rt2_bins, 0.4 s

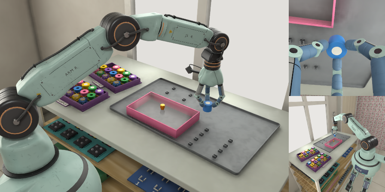R -298 -614 93, 1 -1 -100, -39 -92 0, 32, tips 0 -25 147, 21 12 147, -20 12 147. Base. Camera -785 312 737, 56 -64 -52, -76 -65 -2

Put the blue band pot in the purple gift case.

0 197 110 143 127 129 184 224 128 128 128 128 128 128 128 128 128 128 128 128
